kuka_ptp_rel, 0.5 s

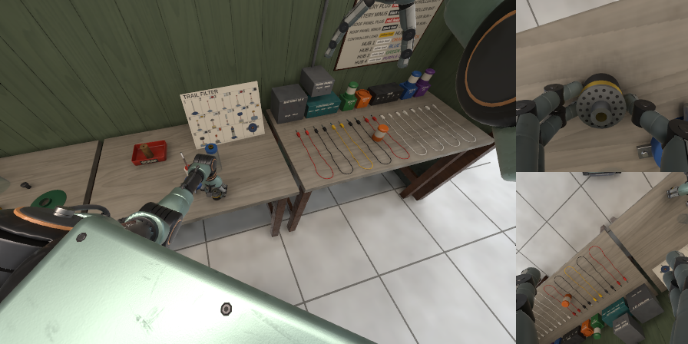R joints 112 -20 5 8 -115 -68, 623 -20 670, 0 0 -100, 0 100 0, 126, tips 0 -75 146, 12 74 147, -12 74 147. L joints 19 17 54 16 -73 -81, 490 390 30, 0 0 -100, -33 94 0, 40, tips 0 29 146, 12 -28 147, -12 -27 147. Torso joints 894. Base. Camera 123 28 865, 54 21 -81, 37 -93 0

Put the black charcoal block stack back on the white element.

R: PTP_REL {A1 0.38, A2 0.02, A3 -0.68, A4 0.11, A5 0.33, A6 -0.06}
L: PTP_REL {A1 -0.91, A2 0.49, A3 3.11, A4 0.39, A5 -2.15, A6 0.60}
L: GRIP(23.2)
L: SET_thumb({thumb_x 0.0, thumb_y -8.5, thumb_z -1.6})
L: SET_index({index_x 0.0, index_y 6.6, index_z -1.9})
L: SET_middle({middle_x 0.0, middle_y 7.0, middle_z -1.7})
